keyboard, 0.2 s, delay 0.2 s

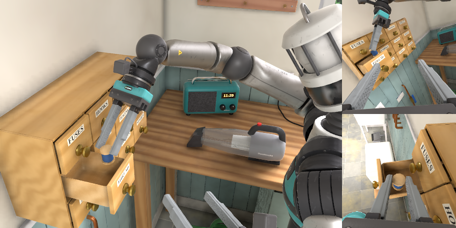R -128 396 518, -38 71 -59, -85 -2 53, 28. L 40 427 401, -43 7 90, 86 31 39, 80. Camera 782, 1 52 85, 100 -1 0

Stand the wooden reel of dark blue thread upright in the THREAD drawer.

R> a6 f11 s6 x11
